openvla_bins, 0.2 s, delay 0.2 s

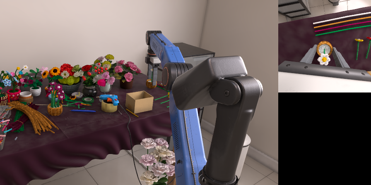R 80 -70 1637, -2 91 41, 31 39 -86, 64. Camera 600, 9 -92 -38

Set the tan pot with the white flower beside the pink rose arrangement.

128 131 129 128 128 128 126
